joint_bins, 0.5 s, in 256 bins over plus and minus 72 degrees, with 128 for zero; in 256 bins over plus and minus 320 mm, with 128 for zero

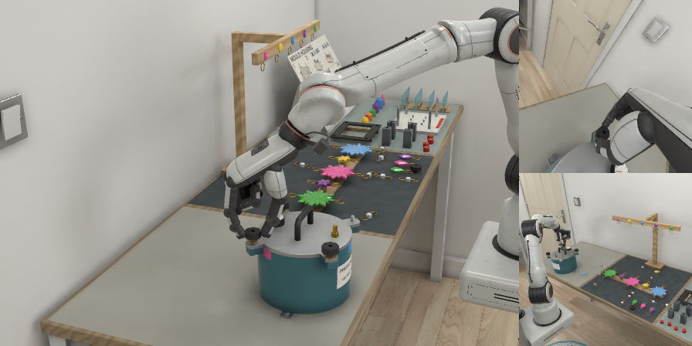R joints -46 16 92 -28 43 16, 539 478 168, 1 1 -100, 87 50 1, 13, tips 23 44 175, 21 94 178, 9 64 89, -15 61 79, -31 59 72. Torso joints 374. Base. Camera -49 1576 790, 43 -82 -37, -89 -45 -3

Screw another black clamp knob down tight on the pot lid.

131 134 120 131 130 122 36 127 124 128 128 132 128 128 128 130 128 127 130 128 127 129 128 128 128 128
